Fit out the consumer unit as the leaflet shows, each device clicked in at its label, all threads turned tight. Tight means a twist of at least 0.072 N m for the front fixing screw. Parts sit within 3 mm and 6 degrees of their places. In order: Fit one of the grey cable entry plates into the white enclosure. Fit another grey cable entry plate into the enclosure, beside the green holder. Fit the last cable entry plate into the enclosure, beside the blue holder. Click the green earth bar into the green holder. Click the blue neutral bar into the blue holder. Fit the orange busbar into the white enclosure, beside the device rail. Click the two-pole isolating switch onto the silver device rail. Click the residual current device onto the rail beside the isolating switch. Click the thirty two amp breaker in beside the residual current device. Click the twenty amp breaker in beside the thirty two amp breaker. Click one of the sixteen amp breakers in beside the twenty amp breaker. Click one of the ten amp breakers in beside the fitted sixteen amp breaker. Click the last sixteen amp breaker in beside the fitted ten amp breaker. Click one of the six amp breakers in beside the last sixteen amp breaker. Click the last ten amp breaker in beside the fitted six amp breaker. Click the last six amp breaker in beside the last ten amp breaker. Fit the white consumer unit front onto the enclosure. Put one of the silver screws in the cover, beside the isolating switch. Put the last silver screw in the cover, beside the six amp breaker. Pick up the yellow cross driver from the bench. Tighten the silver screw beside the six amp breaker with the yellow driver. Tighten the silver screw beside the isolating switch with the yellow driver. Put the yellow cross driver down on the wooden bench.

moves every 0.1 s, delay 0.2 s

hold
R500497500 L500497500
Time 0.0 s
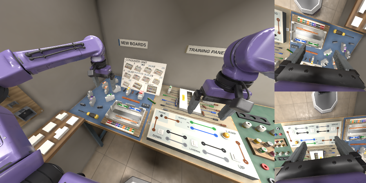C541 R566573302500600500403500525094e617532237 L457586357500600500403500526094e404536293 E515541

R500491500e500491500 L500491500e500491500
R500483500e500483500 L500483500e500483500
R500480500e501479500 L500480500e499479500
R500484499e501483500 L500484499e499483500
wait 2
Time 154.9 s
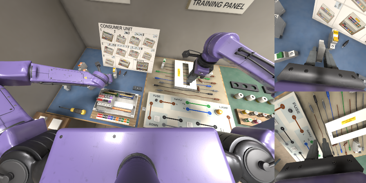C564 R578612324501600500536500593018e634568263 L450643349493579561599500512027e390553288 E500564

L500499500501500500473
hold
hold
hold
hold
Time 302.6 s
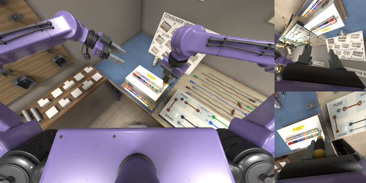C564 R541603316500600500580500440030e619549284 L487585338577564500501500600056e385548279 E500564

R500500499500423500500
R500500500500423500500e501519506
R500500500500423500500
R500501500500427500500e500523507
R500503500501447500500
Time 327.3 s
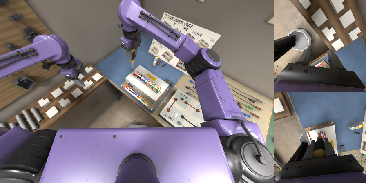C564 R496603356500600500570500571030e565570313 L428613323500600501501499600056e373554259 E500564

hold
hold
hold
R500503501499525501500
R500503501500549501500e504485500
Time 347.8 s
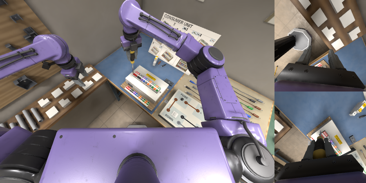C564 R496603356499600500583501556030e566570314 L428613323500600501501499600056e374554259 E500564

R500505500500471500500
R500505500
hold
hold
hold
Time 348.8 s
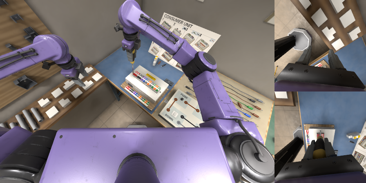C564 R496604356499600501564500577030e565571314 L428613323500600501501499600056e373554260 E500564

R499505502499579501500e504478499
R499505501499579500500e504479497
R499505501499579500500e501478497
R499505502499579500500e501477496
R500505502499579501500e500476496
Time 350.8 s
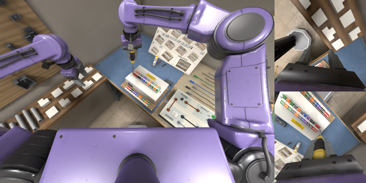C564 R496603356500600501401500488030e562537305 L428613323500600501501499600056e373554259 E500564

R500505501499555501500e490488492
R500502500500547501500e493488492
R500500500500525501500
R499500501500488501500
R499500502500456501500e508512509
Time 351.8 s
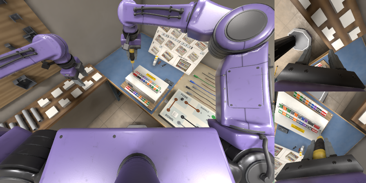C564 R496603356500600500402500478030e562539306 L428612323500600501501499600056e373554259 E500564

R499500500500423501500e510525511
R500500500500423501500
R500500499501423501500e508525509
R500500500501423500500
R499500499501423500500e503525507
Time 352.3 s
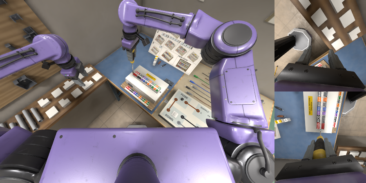C564 R496603356500600500475500403030e566549310 L428613323500600501501499600056e374554259 E500564

R499500499501423500500
R500500499500423500500e501526506
R500500499500423500500
R500501499500423500500e500526504
R500501499501423500500
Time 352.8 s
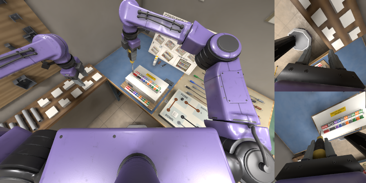C564 R496603356499600500575501434030e567558312 L428613323500600501501499600056e374554259 E500564

R501500499501423500500e498526503
R500500499501423500500
R501500500501423500500e495526502
R501500500501423500500
R501501500501427500500
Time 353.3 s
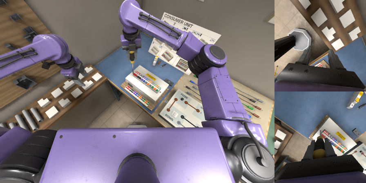C564 R496603356499600500593501537030e566568313 L428613323500600501501499600056e374554259 E500564

R500503500500448500500
R500505500500471500500
R500505501
hold
hold
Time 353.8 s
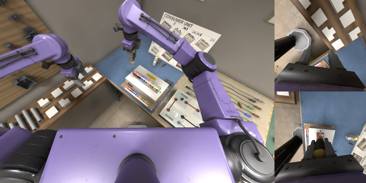C564 R496603356500600500539500592030e564573314 L428613323500600501501499600056e374554259 E500564

hold
R499505501500526500500
R499505500500550500500
R499504500500571500500e509478499
R499504501500577501500e505477500
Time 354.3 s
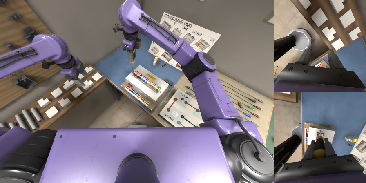C564 R496603356500600500548500588030e565571314 L428613323500600501501499600056e373554259 E500564

R499504502499578501500e504478499
R499504502499578500500e501476498
R499504501499579500500e502477497
R499504501499579500500e501477496
R500504501499579501500e501476496
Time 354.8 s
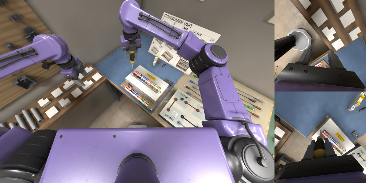C564 R496604356499600500600501501030e567561313 L428613323500600501501499600056e373554259 E500564

R500504502499579501500e500477495
R500504502499579501500e498477495
R500504502499579500500e496478494
R500504501499579500500e495477493
R500504501499579500500e495477492
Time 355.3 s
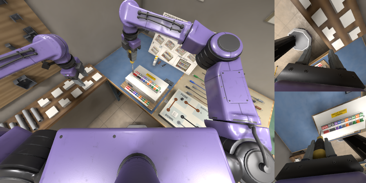C564 R496603356499600500546501411030e566552311 L428613323500600501501499600056e373554259 E500564

R500504501499579501500e494477492
R501504501499579501500e493478492
R501504501499579501500e492479491
R500504500499579501500e491479490
R500503500499579501500e489479490
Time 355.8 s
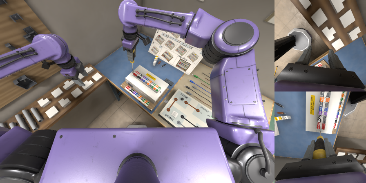C564 R496603357499600500442500419030e564542308 L428613323500600501501499600056e373554259 E500564

R500503500499579501500
R500503500499579501500e486479488
R500500501500485500500
hold
hold
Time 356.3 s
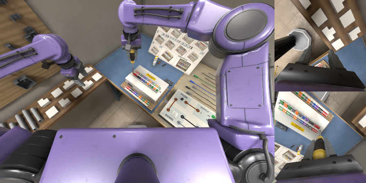C564 R496604356500600500401500513030e559534303 L428613323500600501501499600056e373554259 E500564

hold
hold
hold
R500502500
R500504500500501500500e502504502
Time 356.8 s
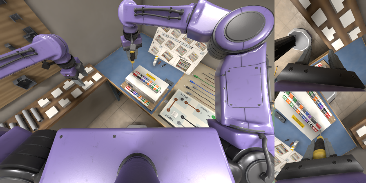C564 R496604356500600500405500469030e561537305 L428613323500600501501499600056e373554259 E500564

R500505500500510501500
R500505500500519501500
R500505500500525501500
R500505500500523500500
R500505501500516500500
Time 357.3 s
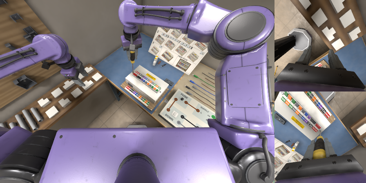C564 R496604357499600501402499480030e561536305 L428612323500600501501499600056e373554259 E500564

hold
R500505501
hold
hold
R500496501500499500500 L510496505500502496500
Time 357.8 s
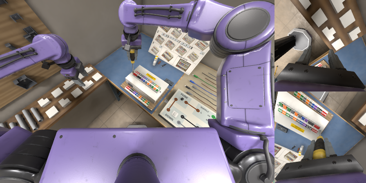C564 R496604356499600501400499497030e561535304 L428612323500600501501499600056e373554259 E500564

R500487501500495500500 L522491509500505491500
R500476501500485500500e502498499 L539484514499508484500
R501469499500474499500e504499499 L551479516498510479500
R504473494501462496500e505499500 L561474518497512475500
R507480491503454493500e507498500 L566472520497513473500
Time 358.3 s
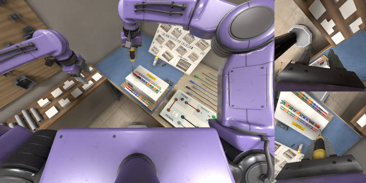C564 R496598356500600501401500484030e562534303 L438608326514599499508500600056e376550263 E500564

R508490488506449490500e512496498 L567470521496514472500
R509495487509448489500e517497498 L568469521495514472500
R509498486511448490500e524498498 L568468520493514472500
R509498486512448491500e530501499 L567468519493513472497
R508499486513448493500e535505500 L562470517492512474500
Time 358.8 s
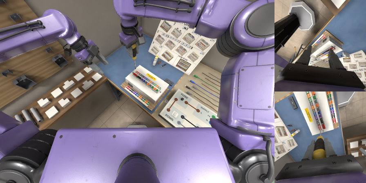C564 R499593352508599512435515425030e567533302 L465596335548587486527500596056e385545277 E500564

R506499486513448495500e540510500 L555473515492511477500
R504499486514448497500e545516500 L543479512493509482500
R503498485514447500500e549523499 L531485509495506487500
R502498484514447502500e552530498 L518491505497503492500
R502498483513447504500e553537496
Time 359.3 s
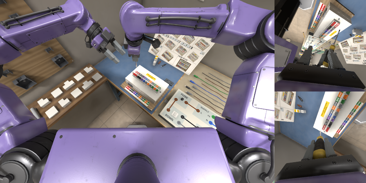C564 R502592346497594535504535406030e584537302 L486586341567567469541500591053e397547292 E500564

R502498482513448506500e552542493
R501498481512449508500e550545489
R501498481511452509500e543544487
R501498483509457509500e535539486
R501498486506466507500e525531489
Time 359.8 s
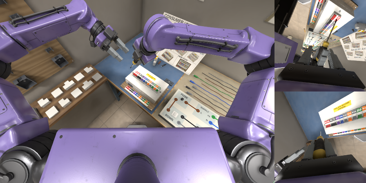C564 R502592339461585536559553439030e605554299 L488585341569564468542500591053e398547293 E500564

R501499490504476505500
R500499493502486503500
hold
hold
hold
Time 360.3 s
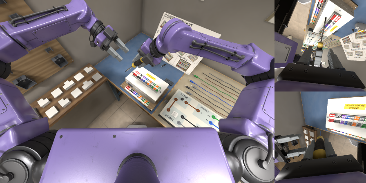C564 R503591335444579524572561466030e612563296 L488585341569564468542500591053e398547293 E500564

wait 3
L508508496501501500500
L516517492
L526526487501501501500
L531530486
L529527486
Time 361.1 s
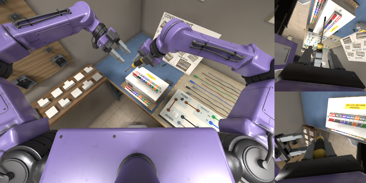C564 R503591335445580524572561466030e612563296 L492589339569565468543499590053e399548294 E500564

L522522489
L513512493
hold
L501501499
L500500500
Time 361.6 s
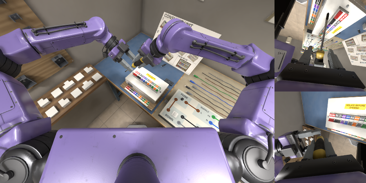C564 R503591335445580524572561466030e612563296 L500598335568565468543499590053e401549297 E500564

L500500500500500500460
L500500500500500500460
L500500500500500500460
L500500500500500500490
R500500501501500500526 L500500500500500500490
L500500500500500500490
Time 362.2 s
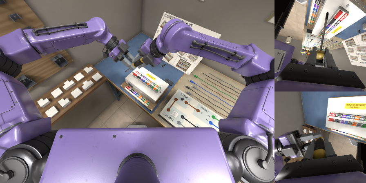C564 R502591334444580524572561466030e612563296 L500598335569565468543499590026e401549297 E500564

R500500500
hold
R501499499
R505493497
R510485495
R518474492
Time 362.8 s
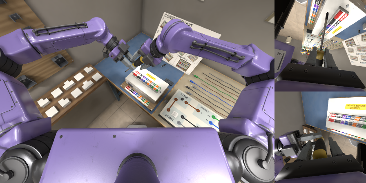C564 R503591335444579525572561466056e612563295 L500598335569565468543499590026e402549297 E500564

R523467489 L500499499
R525464489
R523466489
R519472491
R514480494
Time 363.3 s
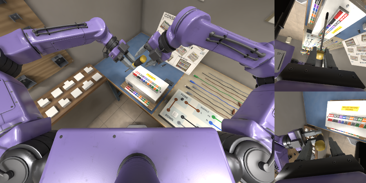C564 R510580331444579525572561466056e618558289 L500598335569565468543499590026e401549297 E500564

R508489497e502500497
hold
hold
R500500500
hold
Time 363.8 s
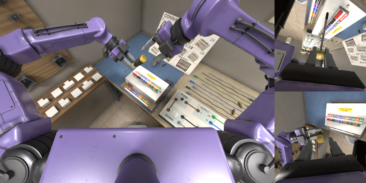C564 R515573329444579525572561466056e619557287 L500598335569565468543499590026e401549297 E500564

hold
L491495504500501501500
L481492510501502503500
L467497518504504509500
L458508523508506515500
L451521528511508521500e506493501
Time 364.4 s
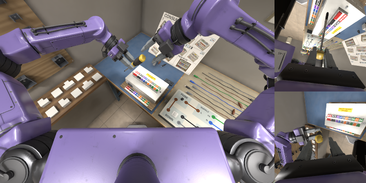C564 R515573329444579525572561466056e619557287 L497596337567567467544500590026e401548296 E500564

L447528531513509524500
L445532532515509525500
L444532533516510525500
L444531534517510525500
L445531534518510525500
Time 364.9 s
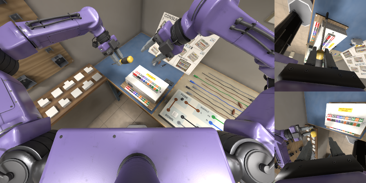C564 R515573329444579525572561466056e619557286 L477605349541587474554499584026e404546297 E500564

L448534533517509524500
L452539530517509521500e500507503
L461546525513507516500e498515505
L472553518510506512500
L483557511506503507500
